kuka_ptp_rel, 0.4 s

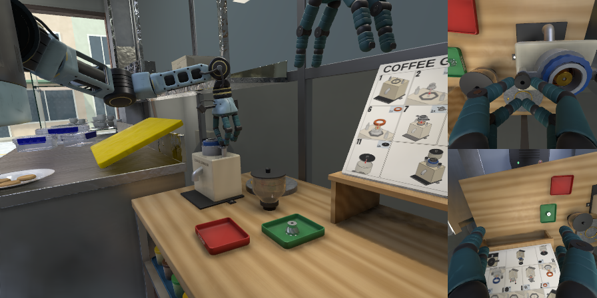R joints 98 12 -74 57 -93 109 136, 564 -78 389, 0 0 -100, 0 100 0, 112, tips 19 -66 131, 19 66 131, -19 66 131, -19 -66 131. L joints 59 51 -50 78 -114 95 115, 558 370 206, 8 1 -100, -12 99 0, 22, tips 19 19 131, 19 -19 131, -19 -8 127, -19 7 127. Torso joints 738. Base. Camera 256 -387 324, 35 92 -18, 93 -36 -6

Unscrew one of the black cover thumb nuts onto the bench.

R: PTP_REL {A1 0.01, A2 0.03, A3 0.01, A4 0.10, A5 0.02, A6 0.02, A7 0.06}
L: PTP_REL {A1 1.76, A2 0.54, A3 -2.69, A4 -0.43, A5 5.37, A6 -0.20, A7 -45.47}
L: GRIP(32.6)
L: SET_thumb({thumb_x 0.0, thumb_y 3.0, thumb_z 0.2})
L: SET_index({index_x 0.0, index_y -3.7, index_z -0.8})
L: SET_middle({middle_x 0.0, middle_y -12.9, middle_z 3.5})
L: SET_ring({ring_x 0.0, ring_y 14.1, ring_z 3.6})
